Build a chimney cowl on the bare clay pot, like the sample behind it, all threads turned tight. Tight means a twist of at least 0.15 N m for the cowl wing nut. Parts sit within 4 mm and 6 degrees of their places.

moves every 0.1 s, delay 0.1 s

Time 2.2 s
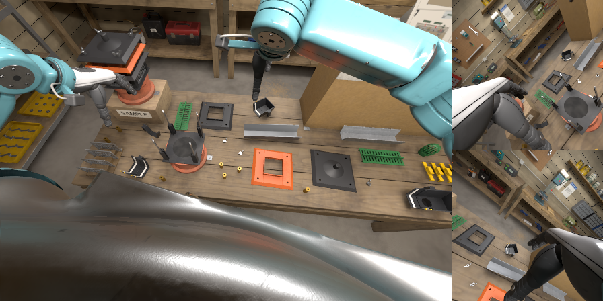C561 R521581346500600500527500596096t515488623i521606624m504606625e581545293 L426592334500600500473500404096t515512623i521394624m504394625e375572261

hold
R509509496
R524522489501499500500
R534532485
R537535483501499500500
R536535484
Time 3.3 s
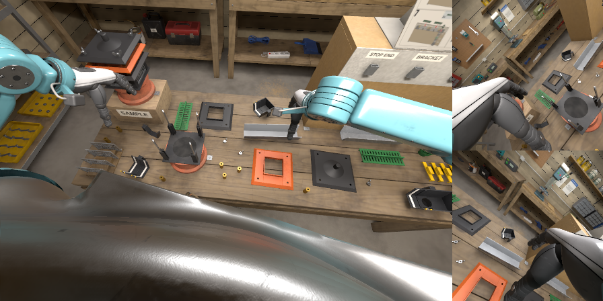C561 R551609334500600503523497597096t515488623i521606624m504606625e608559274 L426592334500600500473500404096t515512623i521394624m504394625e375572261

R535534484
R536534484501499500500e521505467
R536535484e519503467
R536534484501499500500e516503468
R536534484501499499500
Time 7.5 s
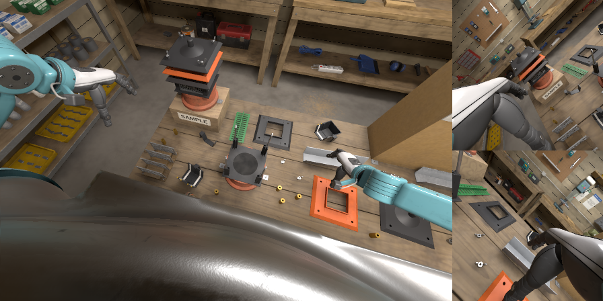C561 R598654313501600507518493598096t515488623i521606624m504606625e627566235 L426592334500600500473500404096t515512623i523395624m505394625e375572261

hold
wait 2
L500521505t500496501i501507501m500504500
L499542509t500491501i501513501m500510500
L498551511t500489501i500514501m500512500
L499550511t500487500i500512500m500512500
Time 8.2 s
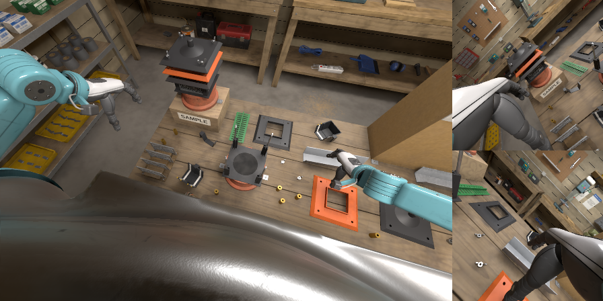C561 R598654313501600507518493598096t515488623i521606624m504606625e627566235 L426603337500600500473500404089t515506624i524404626m506400625e377575259

L499550511t500488500i500511500m500512500
L499550511t500488500i500511500m500512500
L499550512t500487500i500511500m500512500
L499550512t500488500i500512500m500512500
L499550511500499500500t500489500i500512500m500512500
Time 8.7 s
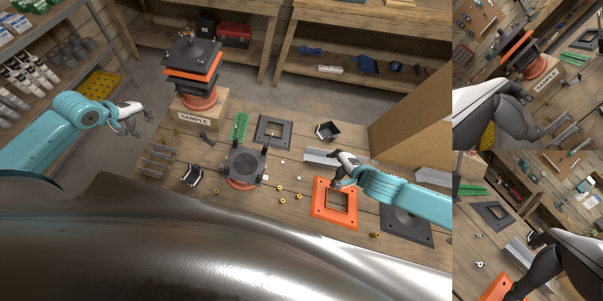C561 R598654313501600507518493598096t515488623i521606624m504606625e627566235 L426630343500600500473500404053t515487624i524422626m506419625e382583257

L499550511t500490500i500512500m500512500
L500550511t500491500i500506500m500511500
L500548511t500492500i500504500m500505500
L499538507t500497500m500504500
L499526503m500501500
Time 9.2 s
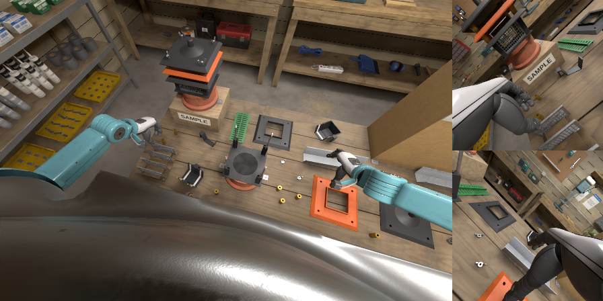C561 R598654313501600507518493598096t515488623i521606624m504606625e627566235 L425656349500600499474499404025t515474625i524434626m506434625e391592260

L500513501t500495499i500504499m500504499
Lt500498500i500501500m501501500
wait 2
Li500499500m500499500
hold
L499502500t500497500i500504500m500503500
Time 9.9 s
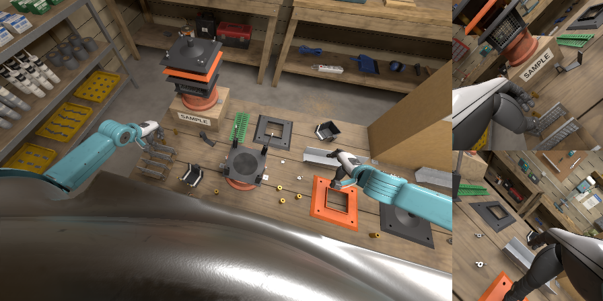C561 R598654313501600507518493598096t515488623i521606624m504606625e627566235 L425661349500600500474500403021t515472624i524436626m507435625e393595261

L498515501t500495500i500506500m500505500
L498529501500501500500t500495500m500505500
L499532501t500495500i500506500m500505500
L500526500t500495500i500506500m500505500
L500518500t500495500i500506500m500505500
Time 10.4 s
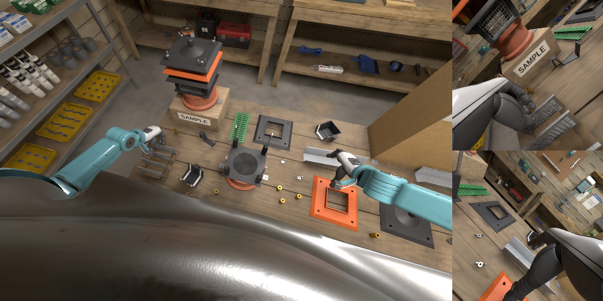C561 R598654313501600507518493598096t515488623i521606624m504606625e627566235 L425672350500600500473500404009t515466625i524442626m507441625e396597263

L500512500t500495500i500506500m500506500
Lt500495500m500506500
L500502500t500497499i499503499m500501499
Lt500492497i498504498m499502498
Lt501488495i498506497m499503497
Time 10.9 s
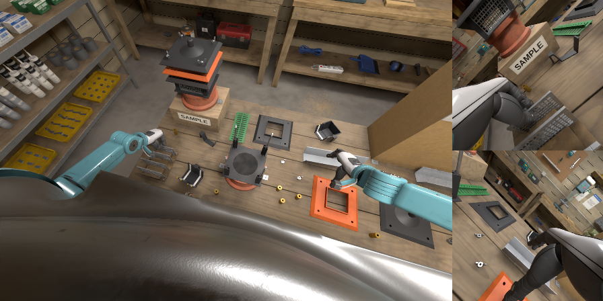C561 R598654313501600507518493598096t515488623i521606624m504606625e627566235 L425676350500600500473500404001t515463625i524448626m507447625e398598264

Lt501487495i499504498
Lt502487495i499504497
L500497499i499504498
L500482499i499505497
L501466500
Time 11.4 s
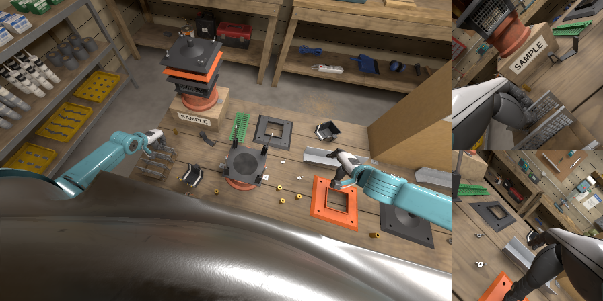C561 R598654313501600507518493598096t515488623i521606624m504606625e627566235 L425675349500600500473499404000t515461624i524447626m506447625e398598263

L509460501t501490496
L520464501
L535471503
L545477504501500499500
L549478506
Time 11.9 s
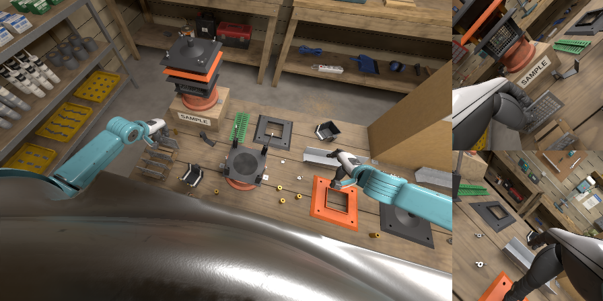C561 R598654313501600507518493598096t515488623i521606624m504606625e627566235 L435657350500600500473500404000t515461623i524448625m506446625e397597262

L548478507
L547476510
L546474511
L545473512
L545474511501500500500
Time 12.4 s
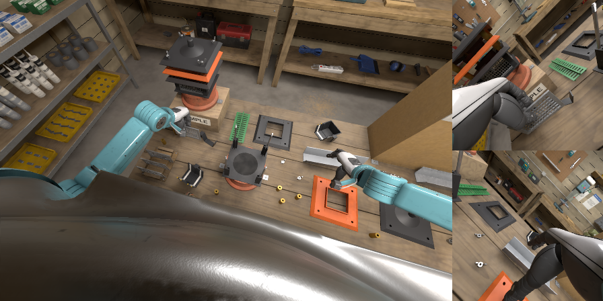C561 R598654313501600507518493598096t515488623i521606624m504606625e627566235 L460645355500600501473501404000t515461623i524448625m506446625e411604270

L546474510
L547474510
L547476509
L547478508501500499500
L549480505e533494522
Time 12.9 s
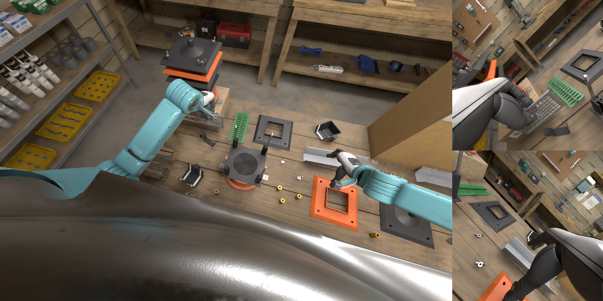C561 R598654313501600507518493598096t515488623i521606624m504606625e627566235 L485631360500600502473502404000t515461623i524448625m506446625e429606283

L551483501e524488527
L551490495e518485528
L550499488e516485523
L547508481e518492512
L543514476501501499500e523500499
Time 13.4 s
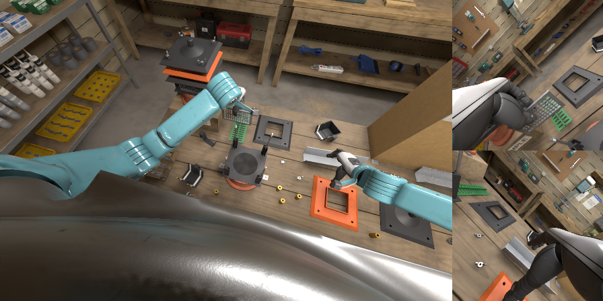C561 R598654313501600507518493598096t515488623i521606624m504606625e627566235 L511626358501600503474503404000t515461623i524448625m506446625e443600296

L536517473e522506488
L527517472e517507485
L514513476
L502508482
L498502491t502490497i498507497
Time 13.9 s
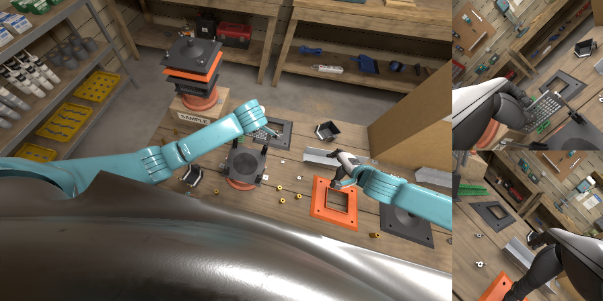C561 R598654313501600507518493598096t515488623i521606624m504606625e627566235 L525634345501600504473504404000t515461623i524448625m506446625e452602292

L498500497
hold
L500500500
L500500500500499500500
L499501498501497500500
L498501495502496500500
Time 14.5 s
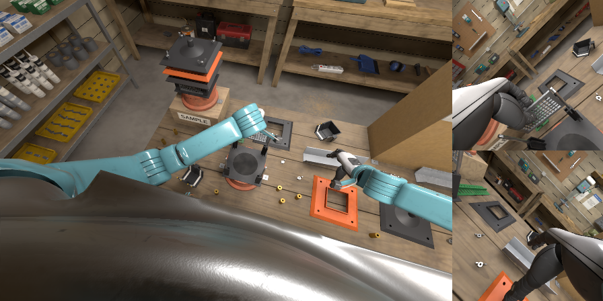C561 R598654313501600507518493598096t515488623i521606624m504606625e627566235 L525635344501600504473504404000t515462624i524448625m506446625e451603290

L497501494502495500500
L497502494502495500500
L498504497
L499505499
L498505500
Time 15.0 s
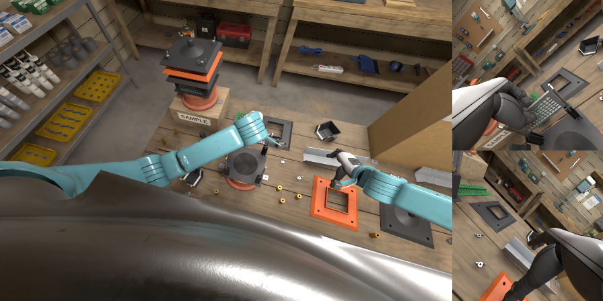C561 R598654313501600507518493598096t515488623i521606624m504606625e627566235 L524636341501600507480507402000t515462624i524448625m506446625e451604287

L498504500
L499504500
L500505500500500502500
L502506500501500503500
L503506500502500504500
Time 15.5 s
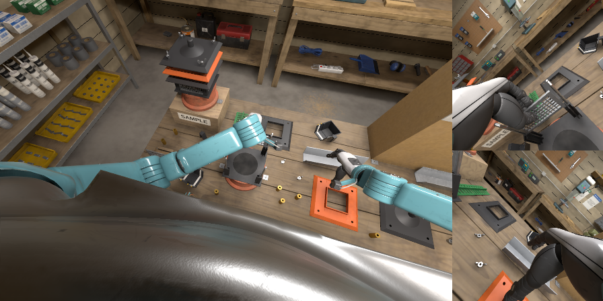C561 R598654313501600507518493598096t515488623i521606624m504606625e627566235 L523638341500600507480507402000t515462624i524448625m506446625e451605287

L502504499
hold
hold
hold
L499512501
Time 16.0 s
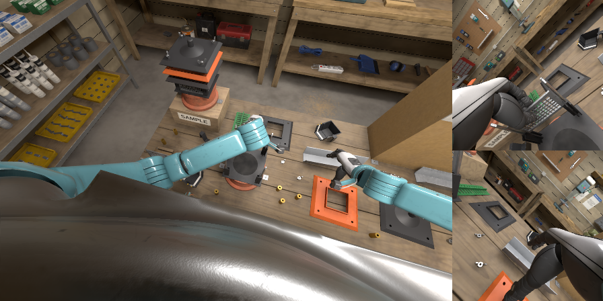C561 R598654313501600507518493598096t515488623i521606624m504606625e627566235 L524640341496600509480508402000t515462624i524448625m506446625e452604287

L497524501500499501500
L495529501
L495528501
L495522501
L496514501501500501500
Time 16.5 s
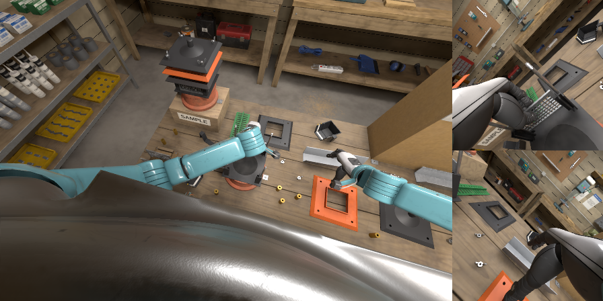C561 R598654313501600507518493598096t515488623i521606624m504606625e626566235 L523651342496600509481508402000t517462624i524448625m506446625e452606285

L496507502
hold
L497502501
Lt498490497
Lt499492498i498505498m500503499
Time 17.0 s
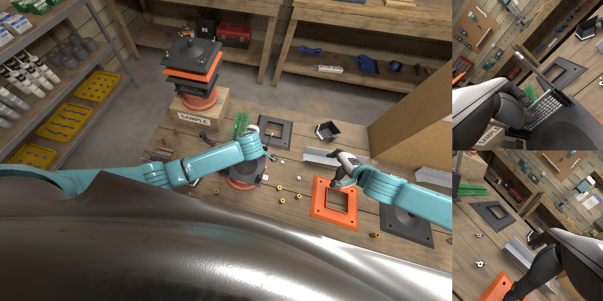C561 R598654313501600507518493598096t515488623i521606624m504606625e626566235 L522654342496599509480508402000t517462624i524448625m506446625e452606284

L497500501t500497499i499502499m500501499
L497499501t500501500i500499500m500499500e497499504
L497498502t500501500i500499500m500499500
L498495501t500502500i500498500m500498500
L500485500t500502500i500498500m500497500
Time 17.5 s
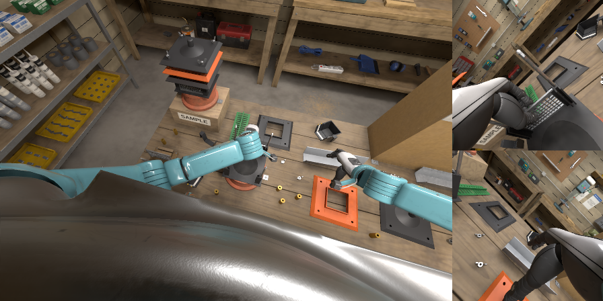C561 R598654313501600507518493598096t515488623i521606624m504606625e627566235 L522654342495599509481508402003t517464624i524446625m506445625e451606285

L500474500t500506500i500493500m500494500
L500460501t499507500i500490500m500492500
L500450501
L500445500t498503500e506492514
L497448499e505491515
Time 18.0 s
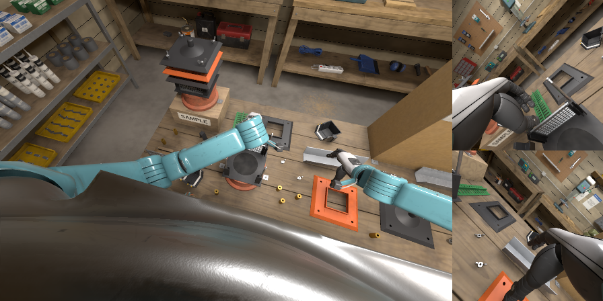C561 R598654313501600507518493598096t515488623i521606624m504606625e627566235 L522635342495599510481509402020t517471624i524437625m506436625e451604287

L481459499499500500500
L463473498
L450489497499500500500
L445500498499501500500
L445508499
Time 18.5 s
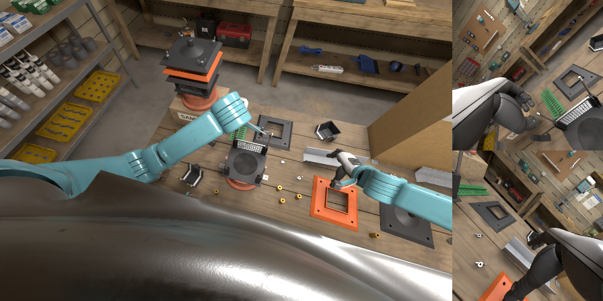C561 R598654313501600507518493598096t515488623i521606624m504606625e627566235 L506620341496600508480508402021t515471624i524436625m506436625e443603290

L446513499499501500500e444497485
L447518500498501499500e443493483
L447520500
L448522500499500500500
L448523500498501500500
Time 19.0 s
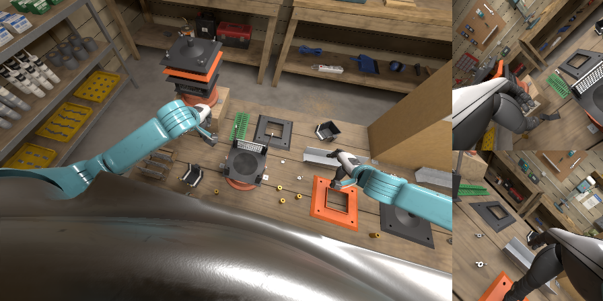C561 R598654313501600507518493598096t515488623i521606624m504606625e627566235 L477628340497600507478506403021t515471624i524436625m506436625e413601281

L449524500
L449525500499501499500
L450526499499501499500
L450527499498501499500
L451528500498501500500e472470490
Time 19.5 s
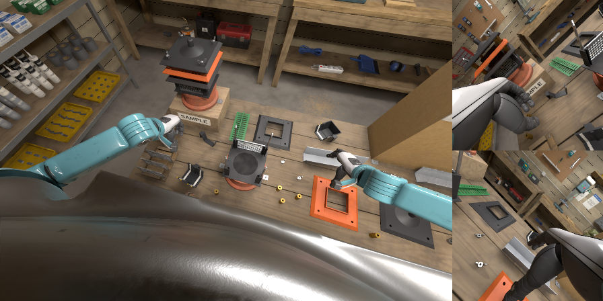C561 R598654313501600507518493598096t515488623i521606624m504606625e627566235 L450641340499600504476503403021t515471624i524436625m506436625e389589269

L452529500498501500500
L452530500498501499500
L455529500499501499500
L467526500499501500500
L481522500
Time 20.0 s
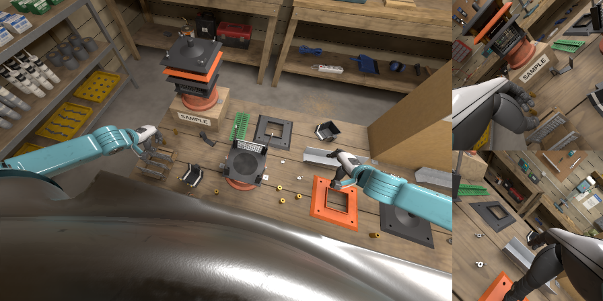C561 R598654313501600507518493598096t515488623i521606624m504606625e627566235 L426656340500600501474501403021t515471624i524436625m506436625e378576265

L493514500
hold
hold
hold
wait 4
L500515501500501500500t500494500i500505500m500504500
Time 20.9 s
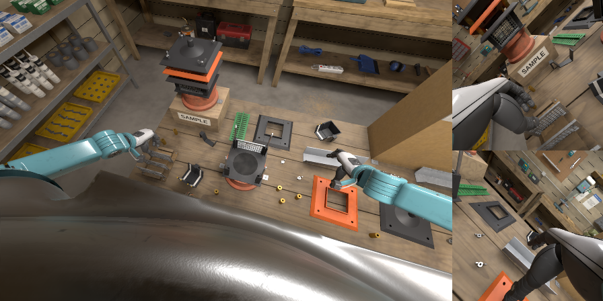C561 R598654313501600507518493598096t515488623i521606624m504606625e627566235 L423661339499600500474500403021t515471624i524436625m506436625e379577265

L499530502
L499532501i500505500m500504500
L499526500t500495500i500505500m500504500
L500518500t500496500i500505500m500504500
L500512500t500496500i500505500m500504500
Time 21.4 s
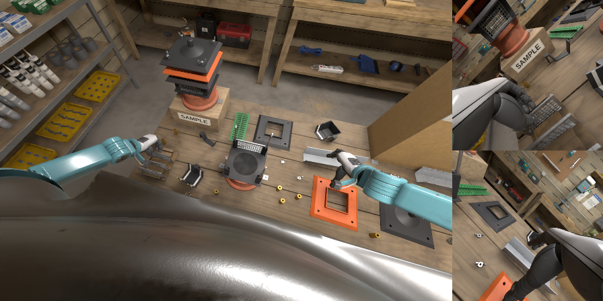C561 R598654313501600507518493598096t515488623i521606624m504606625e627566235 L422673340499600500473500404010t515465624i524441625m506440625e384584265

L500506500t500495500i500505500m500504500
Lt500495500i500505500m500504500
Lt500500499i499501500m500505501
Lt500497499i499503499m500501500
Lt500492497i499504498m500501498
